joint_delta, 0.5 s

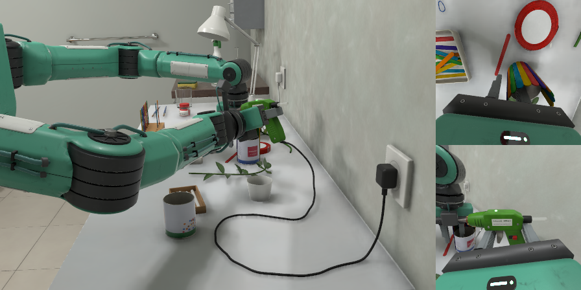R joints 76 4 -92 75 158 26 79, 735 241 182, 68 73 -3, 69 -62 37, 55. L joints 81 54 -86 82 85 -87 -74, 660 404 58, 0 0 -100, 98 -22 0, 30. Torso joints 519. Base. Camera 636 -801 438, -3 95 -30, 100 2 -4

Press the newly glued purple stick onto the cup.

L500499501498501499504478 B500500500
